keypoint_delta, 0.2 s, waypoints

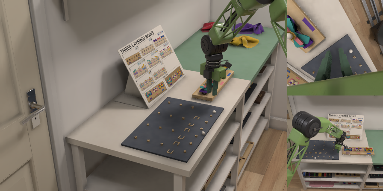R 280 843 1668, 0 100 0, 64 0 -77, 22. Base. Camera 910, -1 45 89, 100 3 0

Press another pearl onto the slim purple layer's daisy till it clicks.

R502512458500500499500500499 B500500500
